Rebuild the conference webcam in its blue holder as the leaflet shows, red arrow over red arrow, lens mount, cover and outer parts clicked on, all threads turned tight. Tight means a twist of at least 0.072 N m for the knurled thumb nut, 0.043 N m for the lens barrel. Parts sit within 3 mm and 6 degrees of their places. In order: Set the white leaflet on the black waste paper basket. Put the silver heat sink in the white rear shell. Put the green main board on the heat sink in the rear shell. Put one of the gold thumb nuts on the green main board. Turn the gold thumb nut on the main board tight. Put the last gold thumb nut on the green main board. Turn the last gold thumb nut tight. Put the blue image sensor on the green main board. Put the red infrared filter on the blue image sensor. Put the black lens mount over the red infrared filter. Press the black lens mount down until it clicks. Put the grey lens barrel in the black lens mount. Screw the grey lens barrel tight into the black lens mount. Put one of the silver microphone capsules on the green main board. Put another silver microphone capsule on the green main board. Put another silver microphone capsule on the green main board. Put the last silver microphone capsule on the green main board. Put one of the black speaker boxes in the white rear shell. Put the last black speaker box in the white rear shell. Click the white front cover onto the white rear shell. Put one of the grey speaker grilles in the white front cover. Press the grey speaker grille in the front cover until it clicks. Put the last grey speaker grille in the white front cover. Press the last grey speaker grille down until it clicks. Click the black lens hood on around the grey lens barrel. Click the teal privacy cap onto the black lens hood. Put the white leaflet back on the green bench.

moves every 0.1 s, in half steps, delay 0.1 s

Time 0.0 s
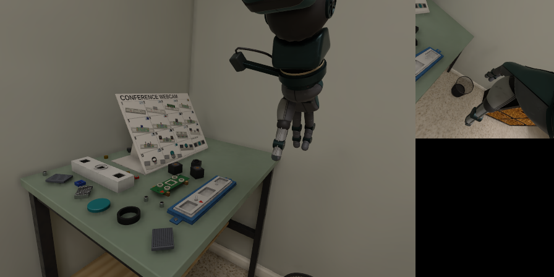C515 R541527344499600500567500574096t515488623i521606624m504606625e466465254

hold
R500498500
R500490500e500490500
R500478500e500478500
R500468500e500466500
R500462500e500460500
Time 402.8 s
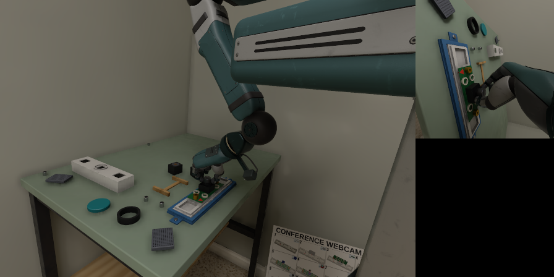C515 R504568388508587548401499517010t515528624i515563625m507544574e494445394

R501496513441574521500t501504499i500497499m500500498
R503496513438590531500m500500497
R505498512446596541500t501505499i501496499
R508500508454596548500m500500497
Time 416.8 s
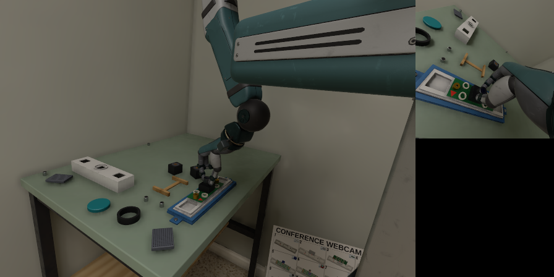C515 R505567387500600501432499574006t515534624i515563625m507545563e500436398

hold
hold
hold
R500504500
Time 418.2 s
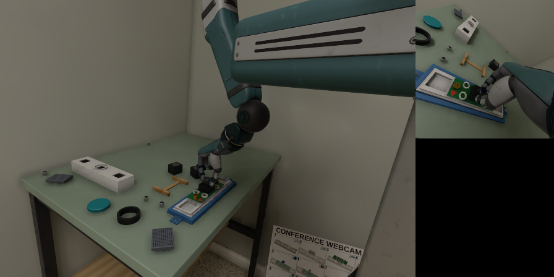C515 R505568388500600501432500574013t515528624i515569625m507545563e500437398

Rt500496500i500499500m500499508
Rt500499500i500498500m500500506
Rm500500502
Rm499500502
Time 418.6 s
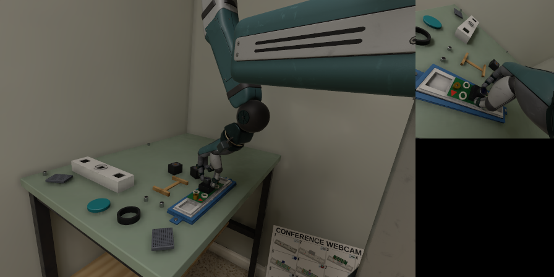C515 R505568388500600500432500574016t515525624i515568625m506543572e500437398

Rm499500502
hold
R500500500501498498500m500500502
R498498499506486493500t500504499i500496499m500500501
R499496498513474489500t500499500i500501500
R499496498516468486500t500504499i500495499
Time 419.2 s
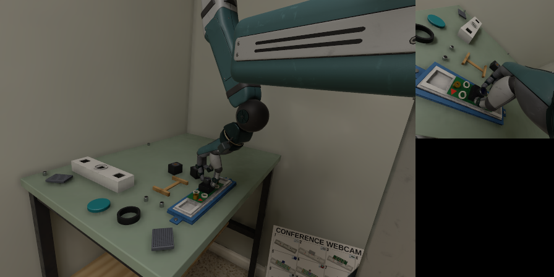C515 R505568388503600504427500569014t515526624i515567625m506543574e500436398

R499498498516468486500t500502501i500497501
R499500498510480492500
R499500498505492497500t500502501i500502500
R500500500500500500500t500504500
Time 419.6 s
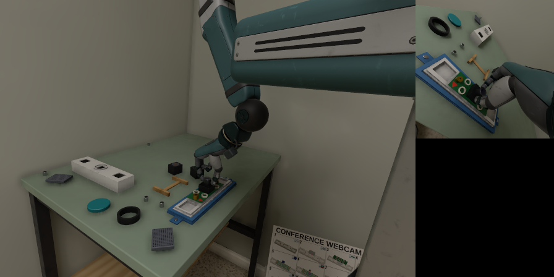C515 R505567388509598515416500554011t515528624i515566626m506543574e498436396

R502500501495508503500t500503499i500493499
R501500502490520508500t500508498i501488498m500500497
R501500502484528512500t501512496i502483496
R501500502484532514500i502486496m500500497
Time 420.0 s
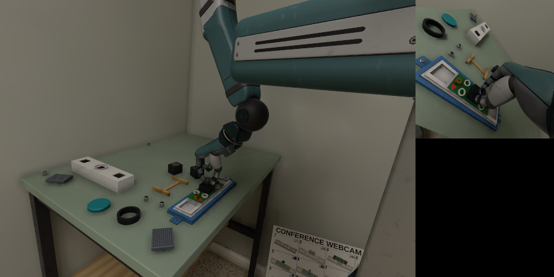C515 R505568388505600507423500564007t514531624i515563625m506543572e499436397

R503500503483534516500t502514496i502486496m500500497
R505500503485536517500t503514496m500500497
R505500503485534517500t504514496m500500497
R504500501487532517500t505514496m500500497
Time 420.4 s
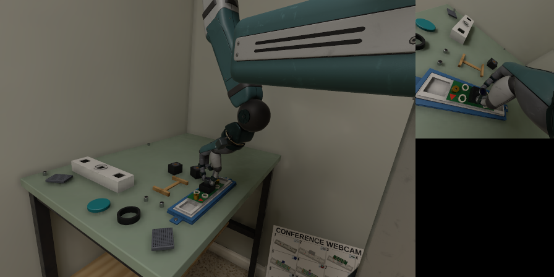C515 R505567388495600497440500580007t513531624i515562625m506543569e501436399

R504500501490526516500
R504500501496516509500m500500497
hold
hold
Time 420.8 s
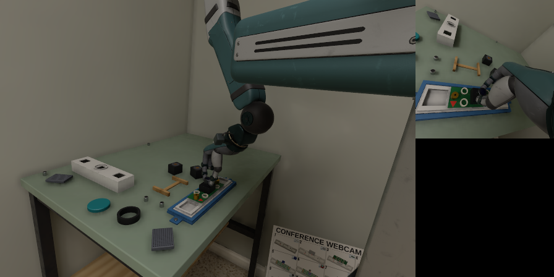C515 R505567388485599492453500588007t513531624i515562625m506543565e502439400

Rt506514496m500501498
hold
hold
hold
